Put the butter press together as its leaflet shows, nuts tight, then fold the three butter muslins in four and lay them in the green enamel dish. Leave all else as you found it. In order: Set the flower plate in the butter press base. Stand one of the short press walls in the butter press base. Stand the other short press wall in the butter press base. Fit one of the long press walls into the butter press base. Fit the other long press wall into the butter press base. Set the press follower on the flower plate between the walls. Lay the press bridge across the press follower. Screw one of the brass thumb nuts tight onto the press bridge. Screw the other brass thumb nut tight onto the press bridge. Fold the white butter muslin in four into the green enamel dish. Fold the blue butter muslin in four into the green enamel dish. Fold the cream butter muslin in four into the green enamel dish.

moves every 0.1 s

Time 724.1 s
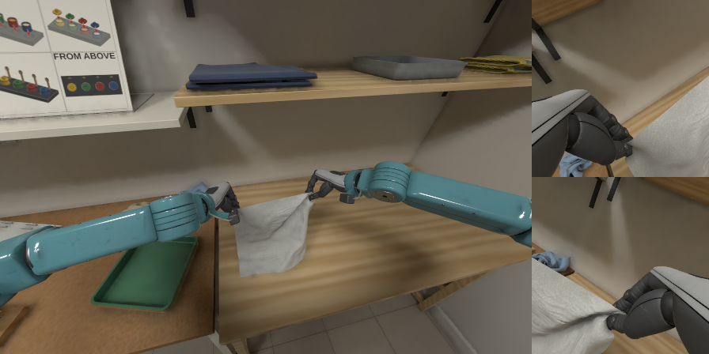C538 R534596349462592511467476591000t517543625i522551626m507546624e621556280 L477596337530592526509524403000t512459624i521454624m504453625e397563272 E488538

hold
hold
hold
hold
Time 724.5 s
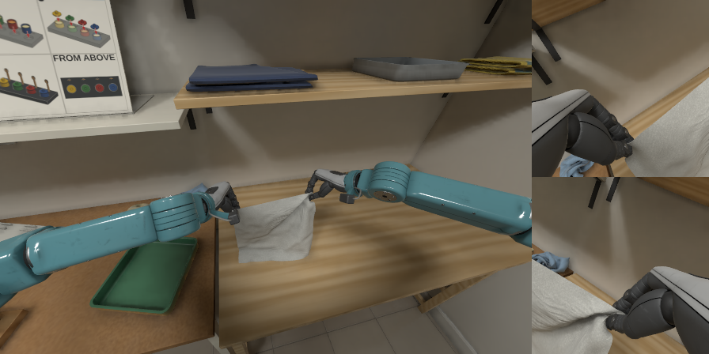C538 R533596350462592511467475591000t517543625i522551626m507546624e620556281 L477595337530592526509525404000t512459624i521454624m504453625e397563273 E488538

R500501501
hold
hold
hold
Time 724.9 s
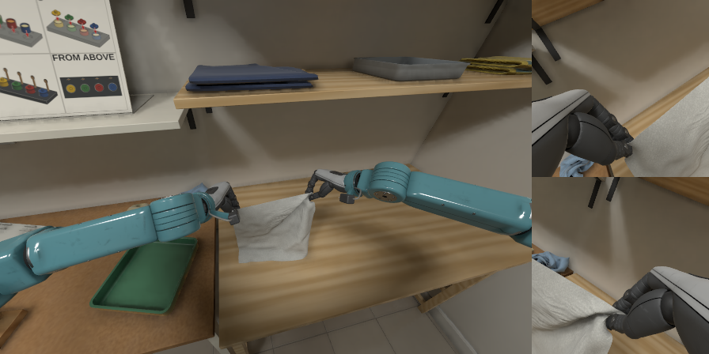C538 R534596350462592511467475591000t517543625i522551626m507546624e621556281 L477596337530592526509525404000t512459624i521454624m504453625e397563273 E488538

hold
hold
hold
hold
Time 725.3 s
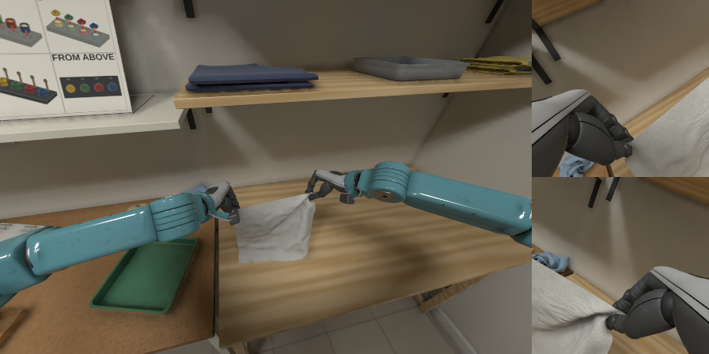C538 R534596350462592511467475591000t517543625i522551626m507546624e621556281 L477596337530592526509525404000t512459624i521454624m504453625e397563273 E488538

hold
hold
hold
hold
hold
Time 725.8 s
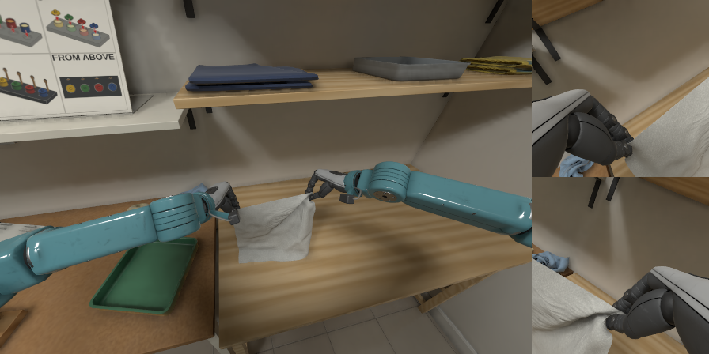C538 R534596350462592511467475591000t517543625i522551626m507546624e621556281 L477596337530592526509525404000t512459624i521454624m504453625e397563273 E488538

R499497500500500499500 L500500500500500499500
R499494501501500498500 L500499501
R498490501502500497500 L499499502500500498500
R498488501502500496500 L499498503500500496500
